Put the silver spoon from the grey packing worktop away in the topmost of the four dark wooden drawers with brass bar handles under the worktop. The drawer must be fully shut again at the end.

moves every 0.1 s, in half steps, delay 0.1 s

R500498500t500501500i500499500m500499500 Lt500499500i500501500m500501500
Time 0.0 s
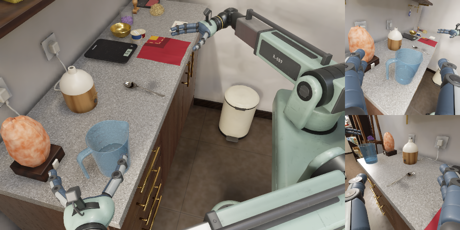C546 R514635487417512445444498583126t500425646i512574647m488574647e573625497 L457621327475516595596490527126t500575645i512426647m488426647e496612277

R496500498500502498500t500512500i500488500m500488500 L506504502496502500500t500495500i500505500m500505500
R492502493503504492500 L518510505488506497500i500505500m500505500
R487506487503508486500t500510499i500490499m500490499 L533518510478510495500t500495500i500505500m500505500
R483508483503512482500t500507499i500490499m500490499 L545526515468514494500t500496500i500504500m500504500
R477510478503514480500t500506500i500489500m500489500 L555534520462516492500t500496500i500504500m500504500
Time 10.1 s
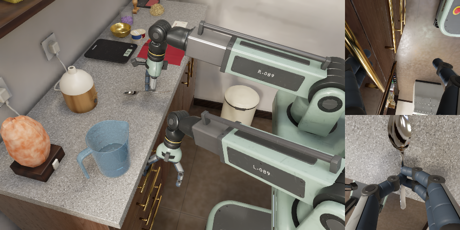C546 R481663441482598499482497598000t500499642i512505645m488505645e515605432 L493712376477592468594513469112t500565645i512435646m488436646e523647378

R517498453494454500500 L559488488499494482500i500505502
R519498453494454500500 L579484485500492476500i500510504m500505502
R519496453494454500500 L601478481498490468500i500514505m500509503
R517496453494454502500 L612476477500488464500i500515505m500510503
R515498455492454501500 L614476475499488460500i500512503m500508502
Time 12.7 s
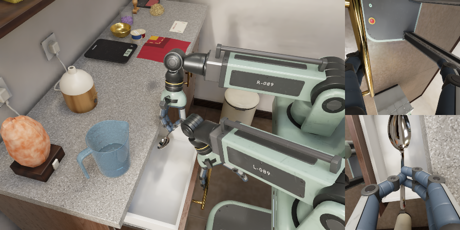C546 R503676402498595468410512541000t500499642i512505645m488505645e529617415 L547700365547583469584448489126t500573645i512429646m488427646e534642367

R506620476506502504500t500519487i500483491m500484491 Li500501501
R494614502511502509500t500520486i500482490m500483490 Lm500506502
R489596513511502509500
R489576515510500507500
R493554510
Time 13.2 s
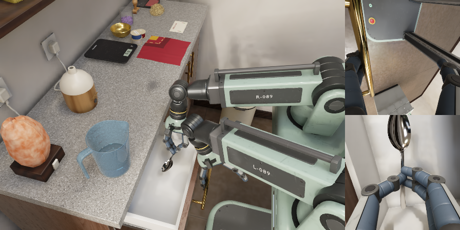C546 R505701398495596472410508542000t500499642i512505645m488505644e531636409 L547700365547583469584448488126t500573645i512428647m488427646e534642367

R498536504 Lm500506502
R500518500t500512492i500489494m500489494
Rt500496500i500501499m500502500
Rt500484503i500510501m500510502
Rt500482504i500512502m500513503
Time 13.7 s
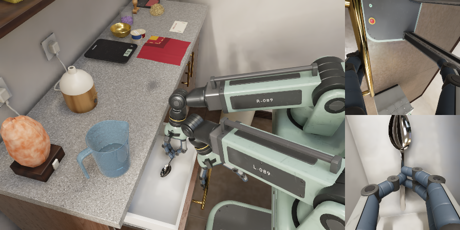C546 R504709399494597475410505542000t500498642i512506645m488505644e531642409 L547700365547583469584448488126t500573645i512428647m488427646e534642367

Rt500483504i500510502m500511503
Rt500487503m500505501 Li500501500
Rt500494501
Rt500502500 Lm500506502
hold
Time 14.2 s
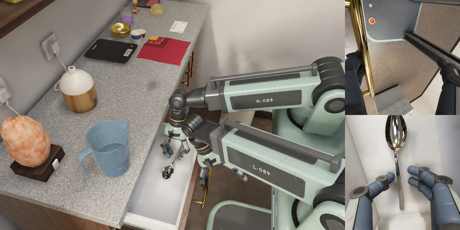C546 R504710399494597475410506542023t500477646i512517646m488517647e531642409 L547700365547583469584448488126t500573645i512428647m488428646e534642367

Rt500504499
Lm500507502
hold
Rt500501500
R500494500
R500476500 Lm500506503
R502452502
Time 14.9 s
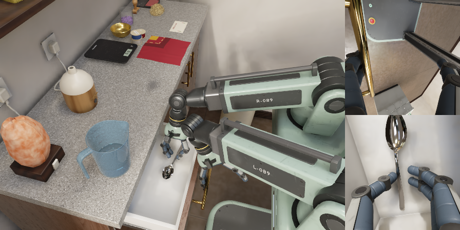C546 R504709399494596474410506542018t500482645i512517646m488517646e531642409 L546700365547583469584448488126t500573645i512428646m488428646e534642367

R514428507500498496500
R527414514499498490500
R526400532499498490500
R517388547501498492500 L498500500m500508502
R504380558502500498500 L482500505500500504500
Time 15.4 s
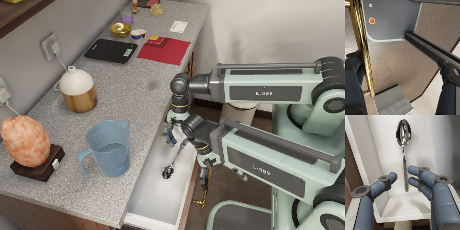C546 R508692403498597474409510541018t500482645i512517646m488517646e532631411 L546700365547583469584448488126t500573645i512428646m488427647e534642367

R496380564502500502500t500493500i500506500m500506500 L463504510501502510500t500495500i500506500m500503501
R487392569502502506500t500482500i500518500m500518500 L443508514501504518500i500505500m500498500
R477410573499502508500t500495500i500505500m500505500 L427514517500506526500t500495500i500502499m500495499
R472442566t500489500i500512500m500512500 L408518522500508534500t500497500i500499499
R470470554t500481500i500519500m500519500 L394522525501510540500t500499501m500501500
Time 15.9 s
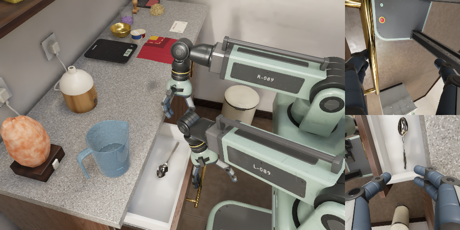C546 R506669417495597475410506542039t500471646i512528647m488528647e532612422 L537702367537587468589457486117t500567646i512438648m488428647e531641369

R480490535500500502500t500469500i500531500m500531500 L384522529501512542500t500488503i500507501m500511503
Rt500463500i500537500m500536500 L380522528501512544500t500474503i500517501m500522504
Ri500528499m500528499 L380522528501512544500t500465501i500524501m500528504
Ri500517499m500517499 L384522525501514542500t500473498i500518499m500522501
Rt500493499i500506499 L392520523501514540500t500522496i500478496m500488495
